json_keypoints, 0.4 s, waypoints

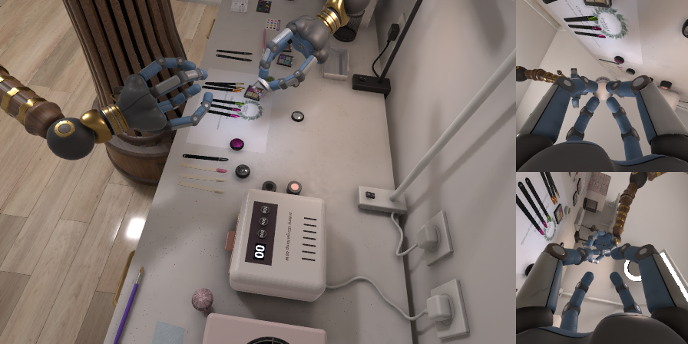R 615 -94 920, 0 100 0, 48 0 88, 54, tips 0 -37 179, 37 0 179, 0 37 179, -37 0 179. L 668 79 888, 1 -88 -48, 27 47 -84, 26, tips 0 24 177, 24 0 177, -1 -22 177, -25 1 177. Camera 1131 -360 1442, -40 38 -84, 61 79 7
{"right": {"points": [615.4, -214.0, 920.5, 597.6, -94.1, 887.8, 632.7, -93.9, 952.6], "thumb": [0.0, -36.5, 178.9], "index": [36.7, 0.1, 179.2], "middle": [0.2, 36.7, 178.7], "ring": [-36.8, -0.4, 179.3]}, "left": {"points": [667.0, 184.3, 945.5, 673.9, 89.8, 868.4, 661.6, 68.5, 907.0], "thumb": [0.0, 23.7, 176.7], "index": [23.8, 0.4, 176.9], "middle": [-0.7, -21.8, 176.9], "ring": [-25.0, 1.2, 176.9]}}

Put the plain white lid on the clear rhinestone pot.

{"right": {"points": [623.9, -201.6, 914.7, 607.8, -81.6, 881.4, 639.1, -81.5, 948.0], "thumb": [0.0, -36.6, 178.9], "index": [36.8, 0.1, 179.2], "middle": [0.2, 36.9, 178.7], "ring": [-37.0, -0.4, 179.3]}, "left": {"points": [646.0, 176.9, 927.0, 649.1, 63.3, 885.4, 643.7, 56.5, 915.3], "thumb": [0.0, 13.1, 170.8], "index": [5.4, 0.4, 166.4], "middle": [0.2, -4.3, 166.8], "ring": [-6.5, 0.2, 166.9]}}
